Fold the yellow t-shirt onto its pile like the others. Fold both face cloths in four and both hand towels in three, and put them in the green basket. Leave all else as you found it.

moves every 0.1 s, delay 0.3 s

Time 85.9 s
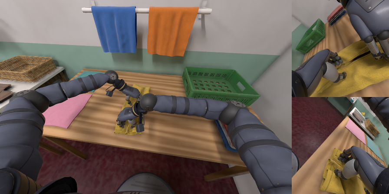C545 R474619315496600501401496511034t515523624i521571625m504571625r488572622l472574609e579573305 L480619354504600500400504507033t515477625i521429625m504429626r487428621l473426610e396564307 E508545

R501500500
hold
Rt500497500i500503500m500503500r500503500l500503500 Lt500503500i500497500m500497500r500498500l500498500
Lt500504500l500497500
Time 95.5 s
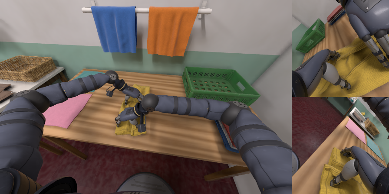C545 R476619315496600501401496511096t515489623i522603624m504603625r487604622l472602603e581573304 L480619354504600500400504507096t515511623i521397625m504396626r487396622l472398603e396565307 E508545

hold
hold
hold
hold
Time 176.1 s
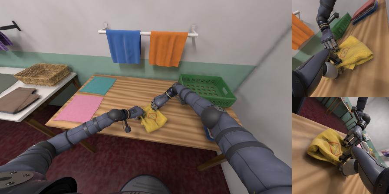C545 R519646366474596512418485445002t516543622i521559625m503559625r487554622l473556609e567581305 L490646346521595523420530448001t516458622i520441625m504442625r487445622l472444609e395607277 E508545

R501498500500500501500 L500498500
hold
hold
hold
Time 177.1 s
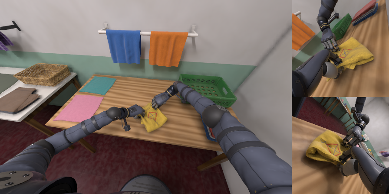C545 R519643366473596511418483445001t516543622i521559625m503559625r487554622l473556609e568580305 L490643346521595522420530447001t517458622i521441625m504442625r487446622l472444609e395606278 E508545

hold
R500496500 L500497499
R500492500 L500493499
R501488500 L499488499
R500485499 L499484499
R500484499 L500483500
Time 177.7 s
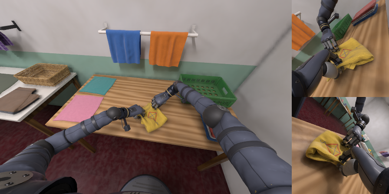C545 R519642366473596511418483445001t516543622i521559625m503559625r487554622l473556609e569580305 L490642346521595522420530447001t517458622i521441625m504442625r487446622l472444609e394606278 E508545

R500484499 L500484500
R500484500 L499484499
R501483500 L499484499
R500483499e508490501 L500484499
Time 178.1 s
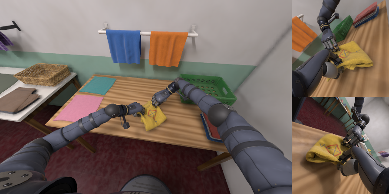C545 R519635366473596511418483445001t516543622i521559625m503559625r487554622l473556609e574577305 L490635346521595522420530447001t517458622i521441625m504442625r487446622l472444609e393604280 E508545

R500484499 L500484499
R501484500 L499483499
R500485499 L499484500
R500488500 L500488500
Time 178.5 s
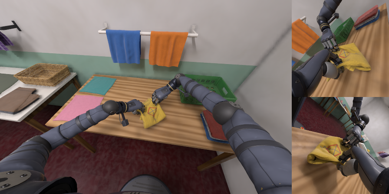C545 R519628366473596511418483445002t516543622i521559625m503559625r487554622l473556609e577574305 L490628345521595522420530447001t517458622i521441625m504442625r487446622l472444609e393602281 E508545

R501492500 L500492499
hold
R500499500
L500500500
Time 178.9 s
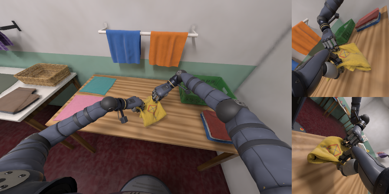C545 R519622366473596511418483445002t516543622i521559625m503559625r487554622l473556609e579572305 L489623345521595522420530447001t517458622i521441625m504442625r487446622l472444609e392600283 E508545

hold
hold
hold
R500495500 L500495500
R500490500 L500490500
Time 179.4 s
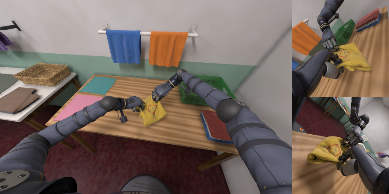C545 R519622366473596511418483445002t516543622i521559625m503559625r487554622l473556609e579572305 L489622345521595522420530447001t517458622i521441625m504442625r487446622l472444609e392600283 E508545

R501485499 L500485500
R501483499 L500482500
R501485500 L501484500
R500489500 L500489499
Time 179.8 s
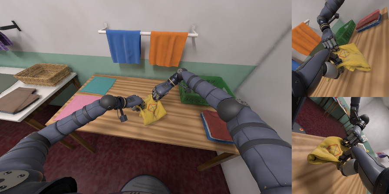C545 R519618366473596511418483445002t516543622i521559625m503559625r487554622l473556609e580570305 L489619345521595522420530447001t517458622i521441625m504442625r487446622l472444609e392599284 E508545

hold
hold
L500500500
hold
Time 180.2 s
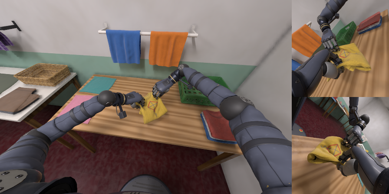C545 R519614366473596511418483445002t516543622i521559625m503559625r487554622l473556609e580568306 L489614345521595522420530447001t517458622i521441625m504442625r487446622l472444609e392597286 E508545

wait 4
E500501
E489508
E470520
E455529
E458526
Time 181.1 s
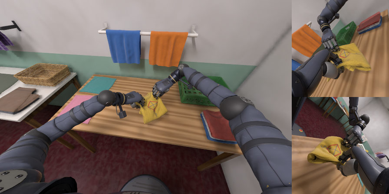C545 R519614366473596511418483445002t516543622i521559625m503559625r487554622l473556609e580568306 L489614345521595522420530447001t517458622i521441625m504442625r487446622l472444609e392597286 E508545

hold
hold
hold
hold
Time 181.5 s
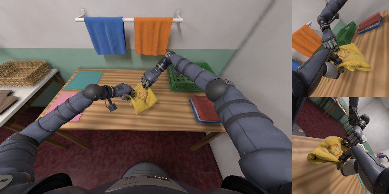C551 R496612369471596507428483433002t516543622i521559625m503559625r487554622l473556609e567566319 L471612343517595525430530435001t517458622i521441625m504442625r487446622l472444609e384595269 E498551

hold
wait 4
B501500497
B505500489
B510500476
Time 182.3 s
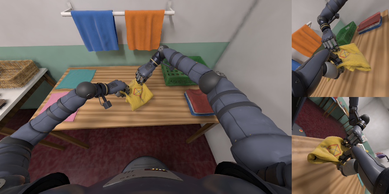C552 R493611369471596506430483431002t516543622i521559625m503559625r487554622l473556609e565566321 L468611343516595526432530433001t517458622i521441625m504442625r487446622l472444609e384595267 E497552

R502500502 B514500463
R503501502 L502501502 B518499452
R503500501500500500500 L503500501 B522499443
B526498437
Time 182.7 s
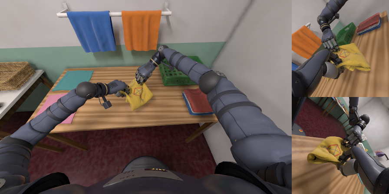C551 R493611369472596506430483431002t516543622i521559625m503559625r487554622l473556609e567566321 L468611343517595526432530433001t517458622i521441625m504442625r487446622l472444609e385595270 E497552

B528498431
L501500501500501500500 B529498427
R501500500 L501500500 B530498426
B530498426
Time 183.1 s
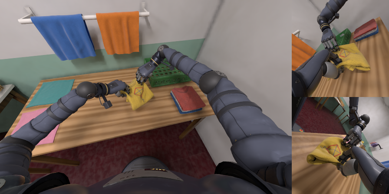C552 R494611369472596506430484431002t516542622i521559625m503559625r487554622l473556609e568566321 L469611343517595526432530433001t517458622i521441625m504442625r487446622l472444609e385595272 E497552

B529498429
B527498433
B524498440
B520499450
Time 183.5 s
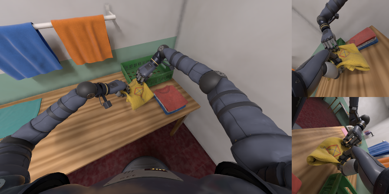C552 R494611369472596506430483431002t515542622i521559625m503559625r487554622l473556609e568566321 L469611343517595525431530434001t517458622i521441625m504442625r487446622l472444609e385595271 E497552

L499499498 B516499461
R498499498 B512499471
B507499482
L499499499
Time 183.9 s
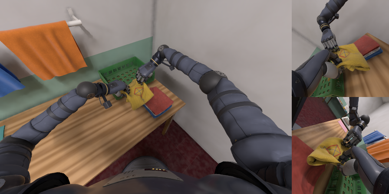C552 R494611369471596506430483431002t515542622i521559625m503559625r487554622l473556609e566566320 L468611343517595525431529434001t518458622i521441625m504442625r487446622l472444609e384595269 E497552

R499499499 L498499498500499500500
hold
hold
hold
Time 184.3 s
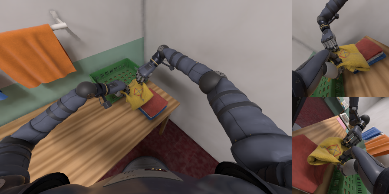C552 R493612369471596506430483431002t515542622i521559625m503559625r487554622l473556609e564566321 L468611343517595525431530434001t518458622i521441625m504442625r487446622l472444609e383595266 E497552

hold
hold
hold
hold
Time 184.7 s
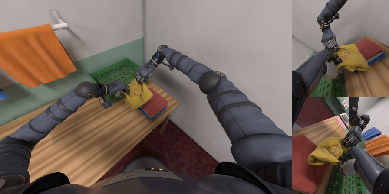C552 R493611369472596506430483431002t515542622i521559625m503559625r487554622l473556609e564566321 L468611343516595525432530433001t518458622i521441625m504442625r487446622l472444609e383595266 E497552

R500500500
hold
hold
hold
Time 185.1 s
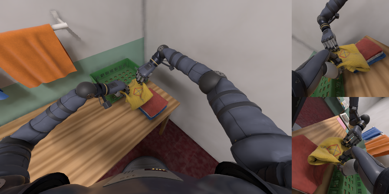C552 R493611369472596506430483431002t515542622i521559625m503559625r487554622l473556609e565566321 L468611343516595525431530433001t518458622i521441625m504442625r487446622l472444609e384595266 E497552

R504500499 L504500499
R509500498 L509500498
R514500498 L514499497
R518500497 L517499497
R519500496 L518500497
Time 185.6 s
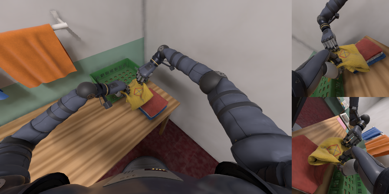C552 R495611368472596506430484431002t515542622i521559625m503559625r487554622l473556609e567566321 L470611342516595525432530433001t518458622i521441625m504442625r487446622l472444609e385596267 E497552

R518500496 L517500496
R517500497 L516500496
R516500497 L516500496
R516500496 L516500496
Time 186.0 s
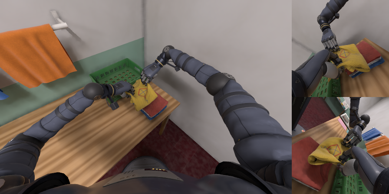C552 R503612367472596506430483431002t515542622i521559625m503559625r487554622l473556609e574567319 L477611341516595525431529433001t518458622i521441625m504442625r487446622l472444609e390599271 E497552

R516500496 L516500496
R516500496e514498496 L515500496
R516501496e513497497 L514501497
R515502496 L514502496
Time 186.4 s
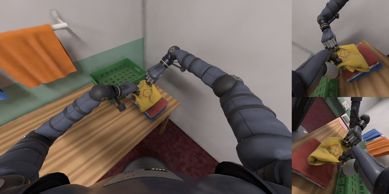C552 R510612366472596506430483431002t515542622i521559625m503559625r487554622l473556609e580568317 L485612339516595525431530433001t518458622i521441625m504442625r487446622l472444609e395602274 E497552

R516504496 L514504495
R516506495 L515507495
R516509495 L515509496
R512511497 L511511497
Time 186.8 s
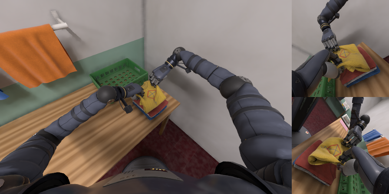C552 R517613364471596506430483431002t515542622i521559625m503559625r487554622l473556609e587568315 L491613338516595525431529433001t518458622i521441625m504442625r487446622l472444609e400605276 E497552

R508513499 L506512498
R503514500 L501514500
R500515502 L499516502
R498516503 L497517503
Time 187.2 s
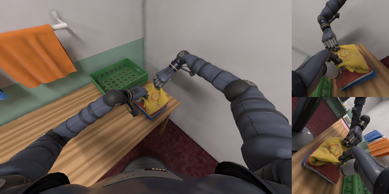C552 R522618363471596506430483431002t515542622i521559625m503559625r487554622l473556609e590570313 L496617337516595525432529433001t518458622i521441625m504442625r487446622l472444609e404608276 E497552

R497517504 L495517504
R496516505 L495516505
R496516506 L495516505
R496515506 L495515505
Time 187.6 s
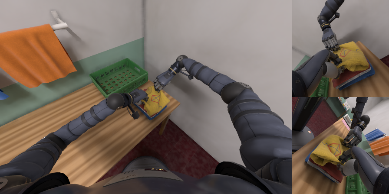C552 R522625364471596506430483431002t515542622i521559625m503559625r487554622l473556609e587574313 L495625338516595525431530433001t518458622i521441625m504442625r487446622l472444609e403610273 E497552

R495514506 L494515505
R496515507e486501504 L495515505i499510497
R497515506 L495515504
R498511505 L496512503
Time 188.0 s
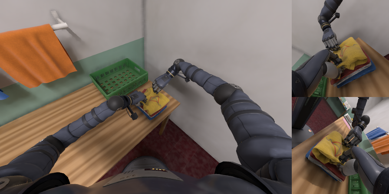C552 R520632366472596506430483431002t515542622i521559625m503559625r487554622l473556609e581576315 L493632341516595525431530433001t518458622i521441625m504442625r487446622l472444609e402610270 E497552

R499510504 L496511503i500511496l500501500
R499511504
L496511503
R499510504 L496511503
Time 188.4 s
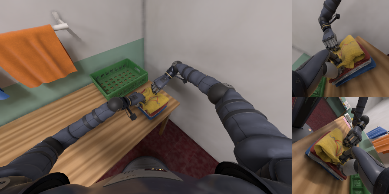C551 R518635369471595506430483431002t515542622i521559625m503559625r487554622l473556609e576577318 L492635343518595527432531434001t517458622i521441625m504442624r487446622l472444609e401611271 E497552

hold
hold
R499510504
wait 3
R500505502 L498506501
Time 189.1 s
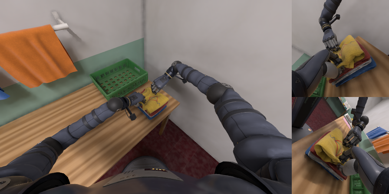C551 R518635369471595505430482431002t515542622i521559625m503559625r487554622l473556609e576577318 L492635343518595527432532434001t518458622i521441625m504442624r487446622l472445609e401611270 E497552

R502501501 L500501500
R501498502 L500498501
R499495502 L498496501
R497496504 L495497503
R496498506 L493499504
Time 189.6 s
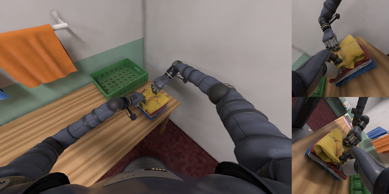C552 R519634368471596505430483431002t515542622i521559625m503559625r487554622l473556609e578576316 L492634341517595526432530434001t518458622i521441625m504442625r487446622l472445609e402611270 E497552

R495500507 L493500505
R495500507 L493500505m500506498
R496502505 L494501504
R497503504 L495503504
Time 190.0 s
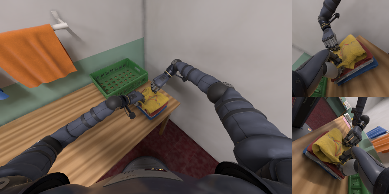C552 R517633370471596506430483431002t515543622i521559625m503559625r487554622l473556609e575575317 L490633343517595525431530433001t518458622i521441625m504442625r487446622l472445609e400609270 E497552

Lr500501499
Lt500487495
hold
Lr500501500
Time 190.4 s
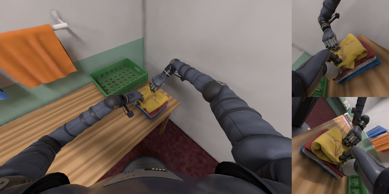C552 R515633372471596506430483431002t515543622i521560625m503559625r487554622l473556609e571575318 L488633345517595526431530434001t518458622i521441625m504442625r487446622l472445609e399608270 E497552

R500501501
hold
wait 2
R503500502 L497500499
R504500504t501506498i500492498m501498499r500502500l500502500 L496500497t499493497i499508497m500504498r500499500l500498500
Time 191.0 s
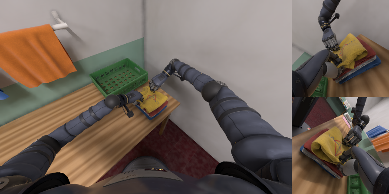C552 R515634372472596506430483431002t515543622i521560625m503559625r487554622l473556609e570575318 L488633345517595526431530434001t518458622i521441625m504442625r487446622l472445609e399608270 E497552

R504499505t500492501i500502499m501505500r500509500l499508501 L495500496t498507501i500498500m500495500r500491500l498490501
R504499504t500484503i500507500m500508501r500514500l500513500 L495500496t498516502i500492500m500491500r500486500l500489500
R503499503t500482503i500507500m500508501r500512500 Lt498518502i500491500m500491500l501488500
R501500501t500489501i500506500m500505500l501507500 Lt499512501i500492500r500493500l501492500
Rt500496500l500503500 Lt500504500m500498500
